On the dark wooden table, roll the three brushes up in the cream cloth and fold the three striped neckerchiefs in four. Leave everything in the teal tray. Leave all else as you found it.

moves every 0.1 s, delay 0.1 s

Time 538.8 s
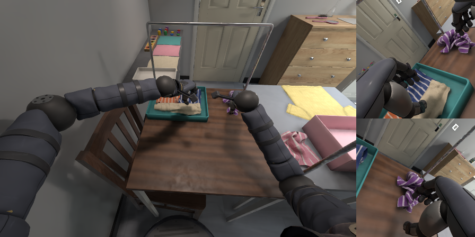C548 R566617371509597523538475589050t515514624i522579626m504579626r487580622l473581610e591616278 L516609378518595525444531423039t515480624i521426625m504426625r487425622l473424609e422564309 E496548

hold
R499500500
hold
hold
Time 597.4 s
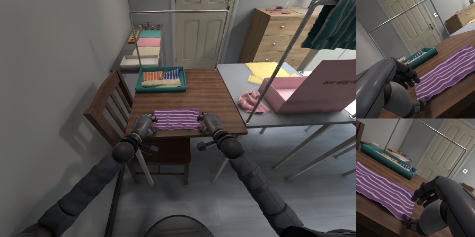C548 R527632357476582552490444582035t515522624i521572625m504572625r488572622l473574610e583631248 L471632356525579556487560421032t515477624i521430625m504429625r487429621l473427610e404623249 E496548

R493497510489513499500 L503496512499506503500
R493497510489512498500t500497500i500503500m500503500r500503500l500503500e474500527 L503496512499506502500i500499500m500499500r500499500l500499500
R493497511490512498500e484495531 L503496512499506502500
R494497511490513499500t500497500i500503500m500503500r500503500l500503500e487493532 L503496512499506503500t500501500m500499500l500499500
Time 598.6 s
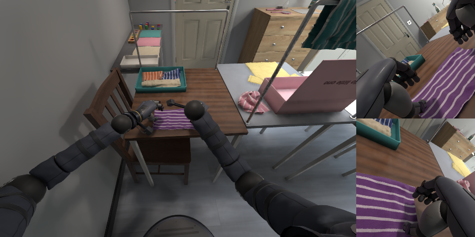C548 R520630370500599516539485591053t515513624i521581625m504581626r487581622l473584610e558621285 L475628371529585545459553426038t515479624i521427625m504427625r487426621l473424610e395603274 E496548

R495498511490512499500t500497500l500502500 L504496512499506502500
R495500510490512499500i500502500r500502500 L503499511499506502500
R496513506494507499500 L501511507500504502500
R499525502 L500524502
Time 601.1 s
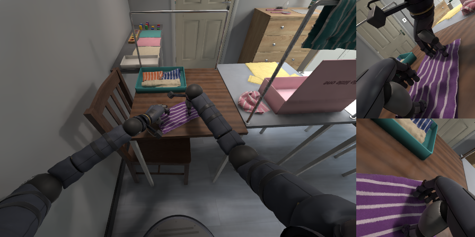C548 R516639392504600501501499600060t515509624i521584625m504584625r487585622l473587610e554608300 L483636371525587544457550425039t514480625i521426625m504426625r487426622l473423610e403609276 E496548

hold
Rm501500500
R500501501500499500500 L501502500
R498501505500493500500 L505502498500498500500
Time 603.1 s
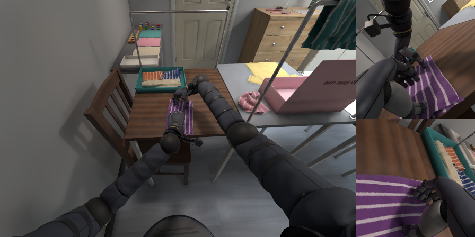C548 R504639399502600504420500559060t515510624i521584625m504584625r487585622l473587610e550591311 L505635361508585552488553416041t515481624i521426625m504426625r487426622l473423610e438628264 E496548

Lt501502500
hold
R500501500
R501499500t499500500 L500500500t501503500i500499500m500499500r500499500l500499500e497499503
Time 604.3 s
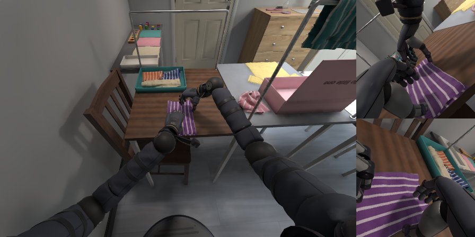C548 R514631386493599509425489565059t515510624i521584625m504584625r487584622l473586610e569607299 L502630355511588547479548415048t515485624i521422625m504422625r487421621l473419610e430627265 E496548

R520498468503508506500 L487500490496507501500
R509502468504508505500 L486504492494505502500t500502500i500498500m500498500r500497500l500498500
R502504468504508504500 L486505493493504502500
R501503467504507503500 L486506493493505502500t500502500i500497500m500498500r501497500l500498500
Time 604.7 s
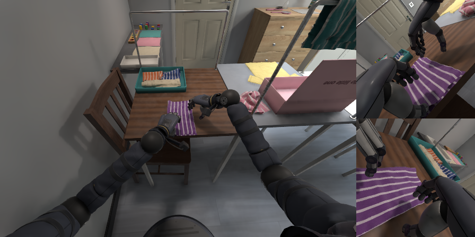C548 R522630373486598516435479573059t515510624i521583625m504584625r487584622l473586610e580618284 L496630350514591540470542414052t515487624i521420625m504420625r487419621l473417610e421625265 E496548

R501503467505507504500 L485506493494505503500t500502500
R501504467505507504500 L486506493494504503500r500499500
R499507471503507503500e498515464 L493506495497503501500
R497510475502505501500e494513470 L499507498
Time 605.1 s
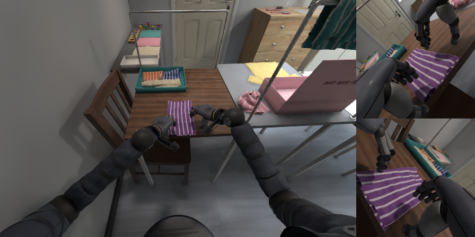C548 R523631359483595525445469578059t515510624i521583625m504584625r487584622l473586610e583625267 L490633346513595530463533413056t515489624i521417625m504418625r488417621l473415610e413622265 E496548

R495511478501505501500 L502507500501500499500
R495512480501504501500t500499500i500501500m500501500r500501500l500501500 L502507500502500499500t500501500i500499500m500498500r500499500l500499500
R497515489505503503500 L501512502506500498500
R499518498508501504500t500501500i500499500m499500500r500499500l500499500 L500517504509500496500t500499500i500501500m501500500r500501500l500501500
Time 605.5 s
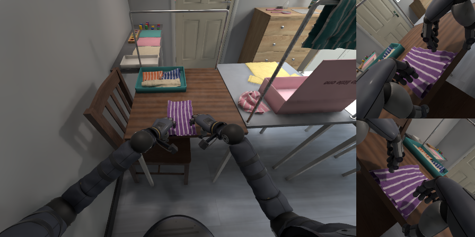C548 R521635349483594529452466581059t515510624i521583625m504584625r487584622l473587610e581630255 L490636346514594531462534414057t515489624i521417625m504417625r487416621l473415610e413623263 E496548

R500515503506500503500i500499500m500499500r500499500 L500515503507500497500t500499500m500501500l500501500
R499508503t500503500i500497500m500497500r500497500 L500508502t500498500i500503500m500503500r500503500l500502500
R499504502t500504500i500498500m500499500l499498500 L500504502t500495500m500501500
R499504502t500502500i500498500m500498500r500498500l500499500 L501503502t500497500i500502500m500502500r500502500
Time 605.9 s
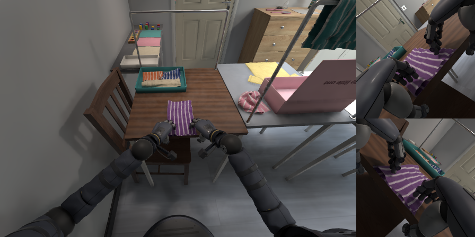C548 R521641350479591536454458578057t515511624i521583625m504583625r487583622l473586610e581631248 L490641348517590539463543417056t515489624i521418625m504417625r487418621l473415610e413625258 E496548

R499503502t500503500m500499500r500498500l500497500 L501503502t500497500i500502500r500502500l499502500
R499503502t500507500i500496500m500497500 L501503502t500493500i500505500m500503500
Rt500501500i500499500m500499500 Lt500499500i500501500m500501500
Rm500499500 Lt500501500m500501500
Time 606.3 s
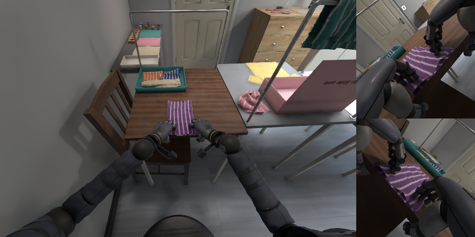C548 R520642350479591536454458578051t515515624i521580625m504581625r487581622l473583610e580632248 L491642349517590539463543417049t515484624i521421625m504420625r487420622l472418610e413625258 E496548

Rm500499500 Lm500501500
Lt500502500
hold
hold
Rm500498500
R500501500
hold
Lm500501500
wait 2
R500501498502500502500t500501500i500499500m500499500r500494500l500495500 L501500498502500499500t500499500r500506500l500506500
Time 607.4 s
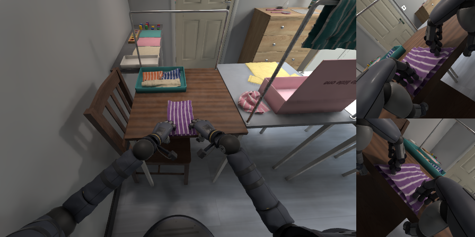C548 R520643351479591537454458578051t515514624i521580625m504580625r487580622l473582610e580632248 L491642349517590539463543417049t515485624i521421625m504420625r487420622l472418610e414625258 E496548

R499501496504500503500t500505500i500497500 L501500496504500498500t500494500i500503500m500502500
R499500495504500503500t500503500m500497500r500497500l500499500 L501499495505500497500t500497500m500503500r500503500l500501500e499503490
R498499496504500502500t500508500i500491500m500491500r500494500l500497500 L502499496505500498500t500496500i500508500m500509500r500505500l500504500e499503490
R498499496505500502500t500504500i500495500m500489500r500494500 L502500496505500498500t500496500i500504500m500505500r500505500e502503489
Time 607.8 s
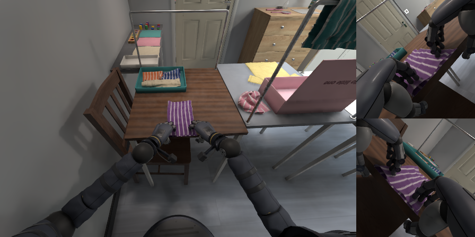C548 R520643349476588540455453576047t515517624i521578625m504580625r487575622l473578610e581632245 L491642347520588543464548420044t515482624i521423625m504422625r487425622l472423610e413626255 E496548

R498499496505500503500t500507500i500492500m500488500l500491499 L502499496505500498500t500492500i500507500m500508500r500505500l500507499e502504488
R499499496t500504500i500494500m500495500r500494500l499491500 L502498496t500491500r500505500
R499499497500500500500t500507500m500494500r500494500l499490500 L502498497i500508500m500509500r500505500l500505500
R498498497t500504500i500494500m500494500r500494500l500495500 L502498498499500500500i500504500m500505500r500505500l500505500
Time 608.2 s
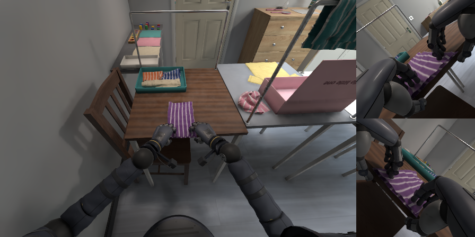C548 R519642348473585546457447573030t515524624i521569626m504569626r487569622l473571609e581632241 L492642346522585549465553423029t515475624i521431625m504431625r487431622l472429609e414628251 E496548

R498498498t500504500i500494500r500494500l500494500 L501498498t500496500i500504500m500505500r500505500l500505500
R499498498499500500500t500504500i500494500m500493499 L501498498t500496500i500504500m500505500r500505500l500505500
Rt500504500i500494500m500493499r500496500l500496500 L501499499499500500500t500496500i500504500m500505500r500505500l500505500
R499499500499500499500t500505500 L501499499t500496500i500505500m500505500r500504500l500505500
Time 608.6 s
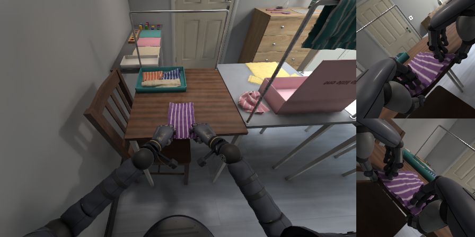C548 R519641347474585545457448574019t515529624i521562626m504564626r487561622l472563609e580632241 L493641345522585548466553422018t515469624i521436625m504438626r487437622l472435609e414628251 E496548

R499499500t500505500i500496500m500494500r500496500l500497500 L501498500499500501500t500496500i500505500m500505500r500504500l500505500
R499499499499500500500t500505500 L501499500499500501500t500495500i500505500r500503500
R499499499499500500500t500505500i500494500m500494500r500494500l500494500 L501499500t500497499i500502500m500502499r500506500l500505500
R499499500t500505500i500494500m500493499r500494499l500494500 L501499499498500500500t500491497i500504498m500504498r500506500l500506500
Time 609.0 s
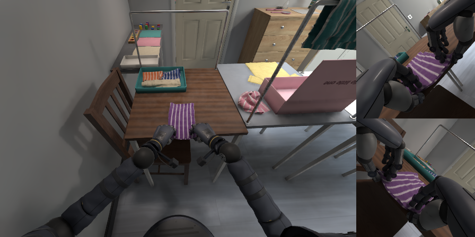C548 R518640347475586544457449574009t515535625i521557626m504559626r487557622l472559609e580632241 L493640345521586547465551422007t515465624i521442625m504443626r487442622l472441609e414628252 E496548

R499499500t500505500i500493499m500492499r500494499l500494500 L501498500t501487496i499507498m500506498r500505500
R499500500499500500500t500506500i500492498m500492499r500494500l500494500 Lt501488496i499506498
Rt500508499m501492498r500495500l500495500
Ri500496499m501496498 Lt501491497i500507498r500501500l500501500
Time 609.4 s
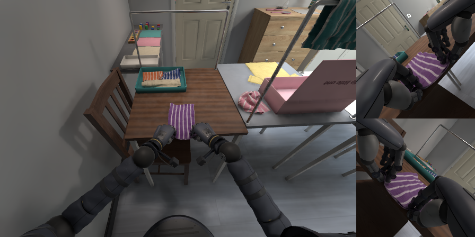C548 R518640347475586544456450575001t515537626i521552626m503554627r487550622l472552610e579632242 L493640345521587546465550421000t515458623i521444625m504447625r487448622l472446609e414627253 E496548

Rt500511497i499495498m501494497 Lm501503499
Rt500516495i499492497m501493497 Lt501490497r500501500l500501500
Rt501519493i499490496 Lr500501500l500501500
Lr500501500l500501500
Rm500492496 Lt501490496i499508497m500504498r500501500l500501500
L500500500r500501500l500501500
R500498499 L500496499
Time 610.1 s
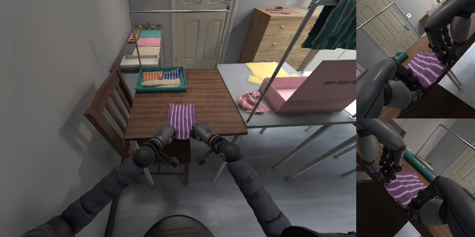C548 R518640347475586544456450575000t516539626i522551626m504553627r487547621l472549610e579632242 L493640345521587546465550421000t515458623i521444625m504447625r487450622l472448609e414627253 E496548

R501493498 L500491498
R501489497 L500488497
R500487497m501495498 L500487497
R500482497 L500482497499500501500
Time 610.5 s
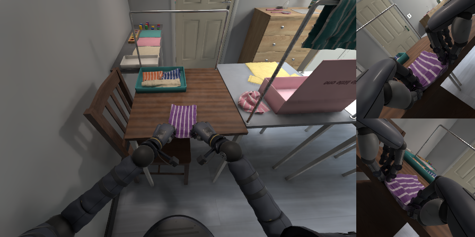C548 R518637346475587543456450575000t516540625i522552626m504549625r487547621l472549610e579632242 L493637344521586546465550421000t515458623i521444625m504447625r487451622l472449609e414627253 E496548

R500475496499500499500 L500475496
R500471496 L501472496499500501500
R500470496499500499500 L501471496
R500471495498500499500 L500471496498500501500
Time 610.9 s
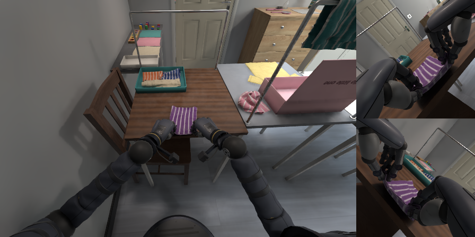C548 R518627344476587542456451575000t516540625i522552626m504549626r487547621l472549610e579632245 L493627342520587545465549420000t515458623i521444625m504447625r487451622l472449609e414626257 E496548

R500471496 L500471495e501492518
R500468496498499499500 L501468496498500501500
R500465496497499499500 L501465496497501501500
R500464497497499498500 L500464497497502501500
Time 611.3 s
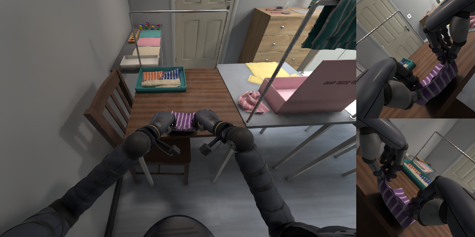C548 R518614342476589540455453576000t516540625i522552626m504549626r487547621l472549610e579631254 L494614340519589543464546419000t515458623i521444625m504447625r487451622l472449609e415623265 E496548

R500464497497498498500 L500464497497502501500
R499463497497498498500e493489539 L500463497497501501500
R500463497498498499500 L501463497497501502500
R500468498498498499500 L501468498
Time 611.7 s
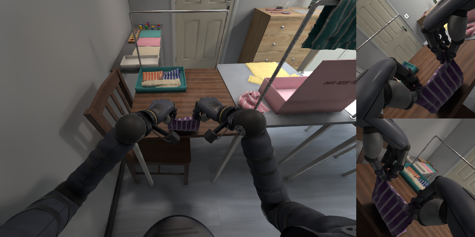C548 R518599340478591536452458577000t516540625i522552626m504549626r487547621l472549610e577627269 L493598339518591538462542418000t515458623i521444625m504447625r487451622l472449609e418617276 E496548

R500474499498499499500 L500474499498501501500
R499477499 L500477500
R499477500499499499500 L500477500498501500500
R500477500498499499500 L500477500498501501500
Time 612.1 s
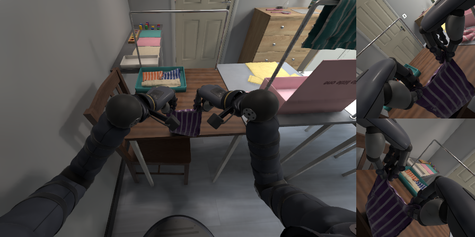C548 R518587340479592533451460577000t516540625i522552626m504549626r487547621l472549610e574620283 L494586338517592535460539417000t515458623i521444625m504447625r487451622l472449609e422610286 E496548

R500478500498499499500 L500478500499501501500e500479518
R500485500 L500485500e495483513
hold
L500499499
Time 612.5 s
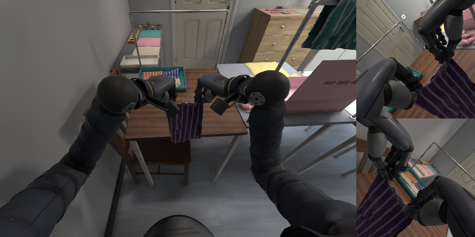C548 R518578340480593531449463577000t516540625i522552626m504549626r487547621l472549610e572614292 L494578338517593534458538417000t515458623i521444625m504447625r487451622l472449609e423603293 E496548

hold
hold
hold
hold
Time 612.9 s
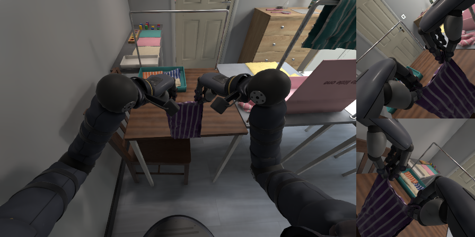C548 R518578340479593531449463577000t516540625i522552626m504549626r487547621l472549610e572614292 L494577338517593534458538417000t515458623i521444625m504447625r487451622l472449609e423602293 E496548

hold
hold
hold
hold
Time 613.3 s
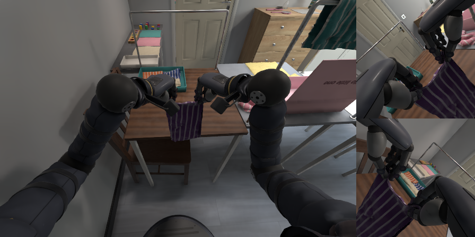C548 R518578340479593531449463577000t516540625i522552626m504549626r487547621l472549610e572614292 L494577338517593534458538417000t515458623i521444625m504447625r487451622l472449609e423603293 E496548

hold
L500500500
hold
hold
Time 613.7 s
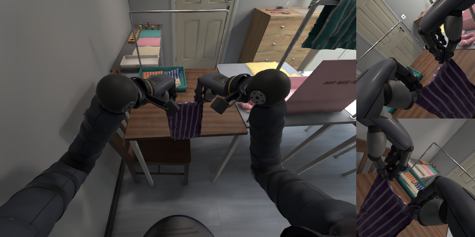C548 R518578340479593531449463577000t516540625i522552626m504549626r487547621l472549610e572614292 L494577338517593534458538417000t515458623i521444625m504447625r487451622l472449609e423603293 E496548

hold
hold
hold
hold
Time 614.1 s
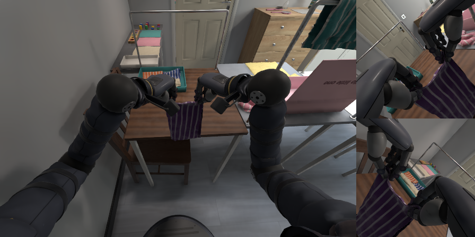C548 R518578340479593531449463577000t516540625i522552626m504549626r487547621l472549610e572614292 L494577338517593534458538417000t515458623i521444625m504447625r487451622l472449609e423603293 E496548

R500501500 L500501500
R500509500 L500509500
R500518499 L500518500
R500522499 L500522499
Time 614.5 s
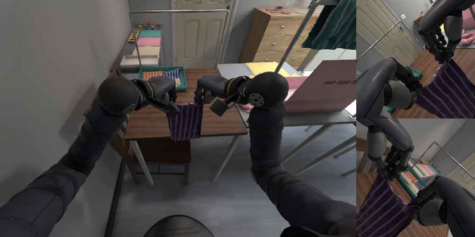C548 R518579340479593531449463577000t516540625i522552626m504549626r487547621l472549610e572615291 L494579338517593534458538417000t515458623i521444625m504447625r487451622l472449609e423603292 E496548

R500522499 L500522499
R500522499 L500522499
R500521501 L500522501
R500515507 L500516507
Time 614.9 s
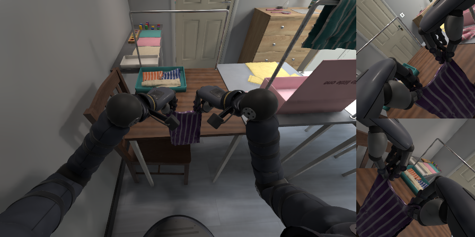C548 R518590339479593531449463577000t516540625i522552626m504549626r487547621l472549610e575621282 L494590338517593534458538417000t515458623i521444625m504447625r487451622l472449609e420609286 E496548

R500510513501500501500e498504493 L499510513
R500507517 L499507516501500499500
R499507518501501501500 L499507518
R499506521 L498507522501499499500
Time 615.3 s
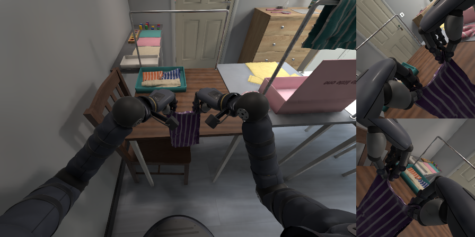C548 R518595345479592532449462577000t516540625i522552626m504549626r487547621l472549610e575623278 L494594343518592534459538418000t515458623i521444625m504447625r487451622l472449609e418611283 E496548

R499507525501501500500 L498506526502499500500
R499507529502501501500 L499506528502499500500
R499507529502501501500 L499507528
R499510527 L499511527501499499500
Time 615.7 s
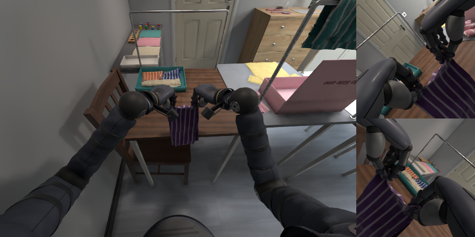C548 R517598356478592534451460577000t516540625i522552626m504549626r487547621l472549610e574622280 L493597355517592536460540418000t515458623i521444625m504447625r487451622l472449609e419611284 E496548

R499513525501500501500 L499514525502499499500
R499515524502500501500 L499515524502500499500
R499515524 L499515524
R499515524502501501500 L499515524502500499500
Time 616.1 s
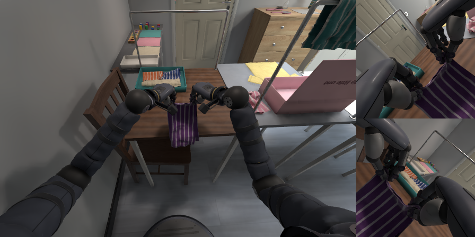C548 R517603368477591535451458577000t516540625i522552626m504549626r487547621l472549610e573621282 L493603366518591538460542418000t515458623i521444625m504447625r487451622l472449609e420611285 E496548

R500515524 L499516524
R500518521502500501500 L498518521
R499520519 L499519519501499499500
R499521518501501500500 L499521518
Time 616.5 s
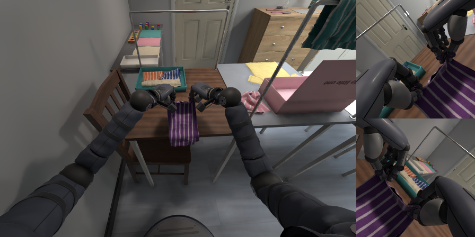C548 R517611377476590537452456576000t516540625i522552626m504549626r487547621l472549610e572621283 L492610376519590539461543419000t515458623i521444625m504447625r487451622l472449609e421611285 E496548

R499520518 L499521518501499500500
R499521518501501501500 L499521518501499500500
R500520517501501501500 L499520517
R500516516 L499516516501499499500
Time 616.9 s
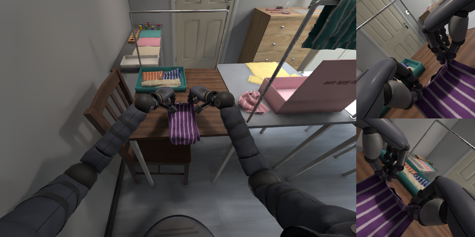C548 R516620385476589538453455576000t516540625i522552626m504549626r487547621l472549610e570621283 L492620384519590540462544419000t515458623i521444625m504447625r487451622l472449609e424611286 E496548

R499511515 L500511515502500499500
R499509514501500500500 L499509514
R499509513e505493507 L499509514501500500500
R500509514501500501500e506493508 L500509514
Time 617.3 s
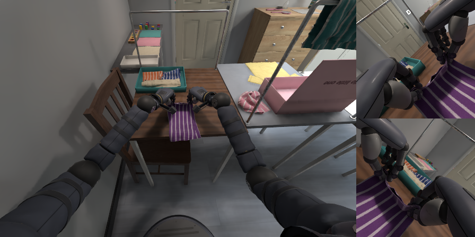C548 R516625392476589539453454576000t516540625i522552626m504549626r487547621l472549610e568619286 L491625390520589542463546420000t515458623i521444625m504447625r487451622l472449609e426611287 E496548

R501509513e501495506 L500508512
R500505508e499498503 L499505507
R499501502501500500500e500499501 L499501503
L500500500501500500500
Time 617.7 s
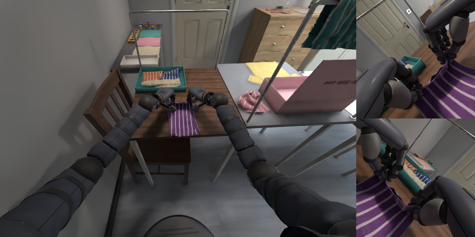C548 R516628396476588540454453575000t516540625i522552626m504549626r487547621l472549610e569617289 L491628395520589542463546420000t515458623i521444625m504447625r487451622l472449609e428609289 E496548

hold
hold
hold
R501494492 L500494491
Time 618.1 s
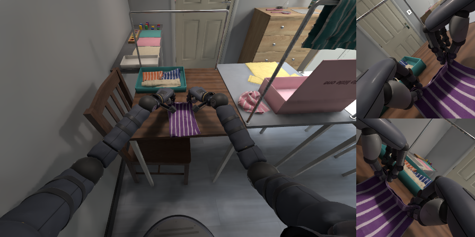C548 R516628396476588540454453575000t516540625i522552626m504549626r487547621l472549610e569617289 L491628395520588543463547420000t515458623i521444625m504447625r487451622l472449609e429609289 E496548

R502487483 L501487483
R502484478 L501484479
R501485479 L502485479
R502491480 L502490479500499499500e492507490
